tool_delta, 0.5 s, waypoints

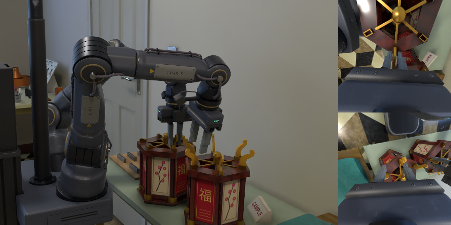R 91 349 1157, -14 96 26, -45 -29 84, 48. L 28 408 1367, 0 100 0, 95 0 31, 17. Base. Camera 642, 1 22 98, 100 -2 0

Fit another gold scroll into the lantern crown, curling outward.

L500500479499500500509 B500500500
